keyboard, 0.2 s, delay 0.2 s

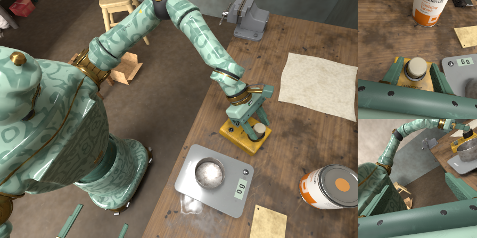R -235 521 -4, 36 7 93, 86 37 -36, 110. L 199 580 246, 51 71 -49, -70 0 -72, 54. Camera 674, -8 89 45, 100 9 0

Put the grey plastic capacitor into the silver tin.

L> d1 s1 x25
